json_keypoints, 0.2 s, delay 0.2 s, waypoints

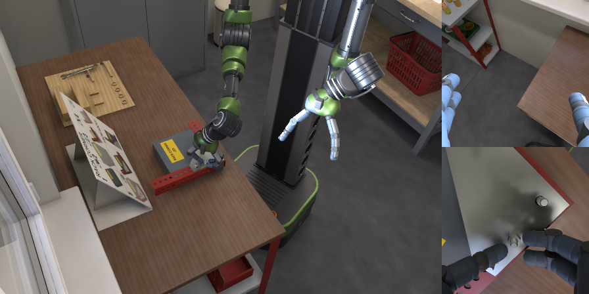R 518 -11 63, 0 1 -100, -42 91 1, 15, tips 0 -17 129, 12 16 131, -12 15 131. L 511 338 412, 62 16 -77, 12 -99 -11, 126, tips 0 75 145, 12 -74 147, -12 -74 147. Base. Camera 1267 600 1229, -54 -39 -74, -63 78 4
{"right": {"points": [518.7, -12.0, 182.8, 525.8, -26.6, 62.7, 510.9, 5.3, 63.1], "thumb": [0.0, -16.7, 129.4], "index": [11.5, 16.0, 131.0], "middle": [-11.5, 15.3, 130.6]}, "left": {"points": [436.7, 319.0, 503.7, 520.4, 266.2, 404.0, 502.4, 410.3, 419.5], "thumb": [0.0, 75.2, 145.4], "index": [11.5, -74.1, 146.5], "middle": [-11.5, -74.1, 146.5]}, "base": [0.0, 0.0, 0.000]}

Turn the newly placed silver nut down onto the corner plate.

{"right": {"points": [516.6, -11.5, 183.5, 524.0, -18.2, 63.5, 510.2, -3.8, 63.6], "thumb": [0.0, -8.2, 129.5], "index": [11.5, 8.2, 131.1], "middle": [-11.5, 7.0, 130.6]}, "left": {"points": [436.9, 318.7, 503.8, 520.6, 265.9, 404.1, 502.6, 410.0, 419.7]}, "base": [0.0, 0.0, 0.001]}
